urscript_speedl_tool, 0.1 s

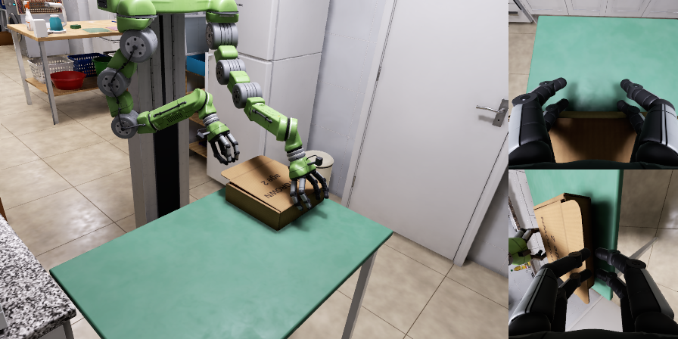R -41 655 1269, 51 71 -48, -52 70 49, 5, tips 18 -11 147, 18 11 147, -18 10 147, -18 -10 146. L 247 675 1047, 42 82 -39, -68 0 -73, 79, tips 19 48 147, 18 -48 147, -18 -48 147, -18 47 146. Base. Camera 747, 4 48 88, 100 -7 0

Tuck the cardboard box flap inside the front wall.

speedl(in_tool([0.000, 0.000, 0.000, 0.00, 0.00, 0.00]), a=5) # right
rq_move(243) # right
set_thumb([0.000, 0.000, 0.000]) # right
set_index([0.000, 0.000, 0.000]) # right
set_middle([0.000, 0.000, 0.000]) # right
set_ring([0.000, 0.000, 0.000]) # right
speedl(in_tool([-0.021, 0.000, -0.019, 0.00, 0.00, 0.00]), a=5) # left
rq_move(94) # left
set_thumb([0.000, 0.000, 0.000]) # left
set_index([0.000, 0.000, 0.000]) # left
set_middle([0.000, 0.000, 0.000]) # left
set_ring([0.000, 0.000, 0.000]) # left
set_base([0.000, 0.000, 0.00])
